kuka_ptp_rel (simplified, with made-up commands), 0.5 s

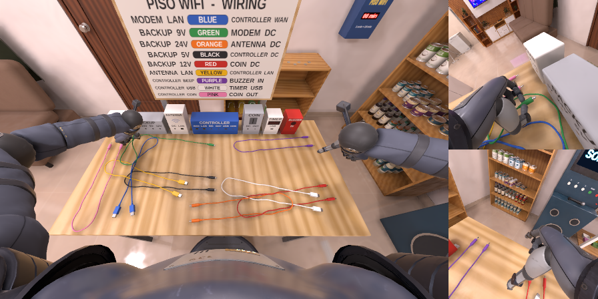R joints 96 78 -113 128 -138 92 -34, 451 -421 163, 34 3 -94, 10 -100 0, 72, tips 15 -12 123, 15 106 124, 6 43 74, -10 40 66, -21 39 60. L joints 77 50 -105 76 -132 77 -43, 603 456 40, 23 0 -97, 1 -100 0, 1, tips 19 -35 106, 19 -56 108, 6 -45 63, -10 -43 56, -22 -42 51. Torso joints 720. Base. Head 0 54. Camera 123 0 621, 58 0 -81, 0 -100 0

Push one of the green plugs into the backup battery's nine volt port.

R: GRIP(71.6)
L: PTP_REL {A1 -0.62, A2 -7.13, A3 1.13, A4 -13.05, A5 4.00, A6 -0.97, A7 -6.90}
L: GRIP(0.0)
